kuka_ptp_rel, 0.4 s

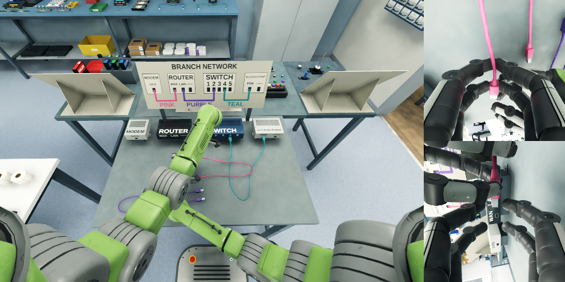R joints -59 2 11 66 79 60 81, 522 153 76, 98 12 -18, -18 2 -98, 21, tips 18 -19 146, 18 19 147, -18 18 146, -18 -18 146. L joints -21 18 42 34 111 140 137, 529 89 71, -16 33 -93, -98 9 20, 0, tips 18 6 145, 18 -4 146, -18 -12 146, -18 12 146. Torso joints 799. Base. Head 0 54. Camera 107 0 786, 59 0 -81, 0 -100 0

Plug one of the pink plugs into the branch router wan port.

R: PTP_REL {A1 -7.18, A2 -6.88, A3 3.20, A4 6.91, A5 1.21, A6 7.15, A7 -6.04}
R: GRIP(22.4)
L: PTP_REL {A1 2.07, A2 -4.65, A3 3.61, A4 2.90, A5 1.99, A6 -2.85, A7 -8.18}
